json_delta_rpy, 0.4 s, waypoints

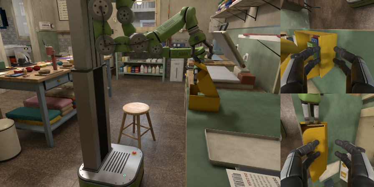R 604 -7 1077, 43 -1 -90, 90 -2 43, 41, tips 19 -29 147, 18 29 147, -18 29 147, -18 -28 147. L 595 85 896, -1 -68 -73, 2 73 -68, 34, tips 19 24 147, 18 -26 147, -18 -26 146, -18 24 147. Base. Camera 494 -1072 1218, -23 92 -33, 97 24 0

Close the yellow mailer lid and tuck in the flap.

{"right": {"position": {"x": -24.9, "y": -0.6, "z": -23.2}, "rotation": {"roll": 0.0, "pitch": -0.6, "yaw": 0.2}, "thumb": {"thumb_x": 0.0, "thumb_y": 0.1, "thumb_z": 0.0}, "index": {"index_x": 0.0, "index_y": -0.1, "index_z": -0.2}, "middle": {"middle_x": 0.0, "middle_y": 0.1, "middle_z": -0.1}, "ring": {"ring_x": 0.0, "ring_y": -0.1, "ring_z": 0.3}}, "left": {"position": {"x": -0.1, "y": -1.0, "z": -3.1}, "rotation": {"roll": 0.5, "pitch": 0.1, "yaw": 0.1}, "grip": 0.24, "thumb": {"thumb_x": 0.0, "thumb_y": -0.1, "thumb_z": 0.0}, "index": {"index_x": 0.0, "index_y": 4.2, "index_z": 0.0}, "middle": {"middle_x": 0.0, "middle_y": 3.4, "middle_z": 0.1}, "ring": {"ring_x": 0.0, "ring_y": 0.0, "ring_z": 0.2}}, "base": {"forward": 0.1, "left": -0.1, "turn_left": 0.0}}
